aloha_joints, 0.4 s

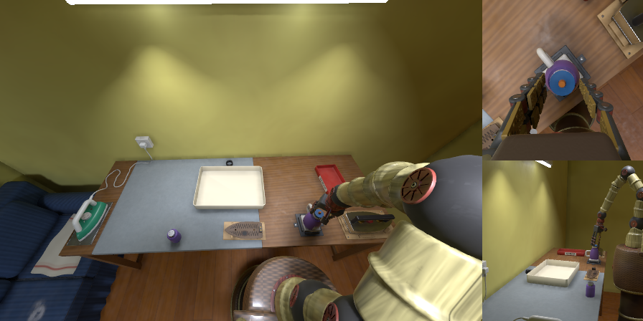R joints 27 -8 38 123 -4 15 9, 388 -184 185, 18 -11 -98, -53 -85 0, 56. Torso joints 281. Base. Camera 52 194 969, 64 3 -76, 5 -100 0
[0.464, -0.141, 0.667, 2.141, -0.076, 0.265, 0.160, 0.43, 0.281, 0.000, 0.000, 0.000]

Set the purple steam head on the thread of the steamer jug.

[0.368, -0.249, 0.594, 2.206, -0.068, 0.395, 0.133, 0.59, 0.281, 0.000, 0.000, 0.000]
